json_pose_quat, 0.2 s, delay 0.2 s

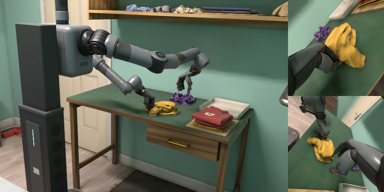R 600 -445 170, 1 0 -100, 25 97 0, 49, tips 17 14 124, 27 80 125, 6 80 125, -16 80 121. L 525 -238 19, 1 0 -100, -95 31 -1, 0, tips 16 -48 120, 24 -55 124, 6 -56 124, -13 -53 121. Base. Camera -964 -1155 637, 81 52 -29, 55 -84 3
{"right": {"position": [0.600, -0.445, 0.170], "rotation": [0.006, 0.126, 0.992, 0.001], "gripper": 0.049, "thumb": [0.017, 0.014, 0.124], "index": [0.027, 0.080, 0.125], "middle": [0.006, 0.080, 0.125], "ring": [-0.016, 0.080, 0.121]}, "left": {"position": [0.525, -0.238, 0.019], "rotation": [0.005, -0.587, 0.809, -0.002], "gripper": 0.000, "thumb": [0.016, -0.048, 0.120], "index": [0.024, -0.055, 0.124], "middle": [0.006, -0.056, 0.124], "ring": [-0.013, -0.053, 0.121]}, "base": [0.000, 0.000, 0.000]}

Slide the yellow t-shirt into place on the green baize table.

{"right": {"index": [0.026, 0.080, 0.125], "ring": [-0.015, 0.080, 0.121]}, "left": {"position": [0.522, -0.226, 0.043], "rotation": [0.005, -0.587, 0.810, -0.001], "thumb": [0.020, -0.068, 0.110], "index": [0.023, -0.040, 0.118], "middle": [0.006, -0.049, 0.121], "ring": [-0.013, -0.051, 0.121]}}
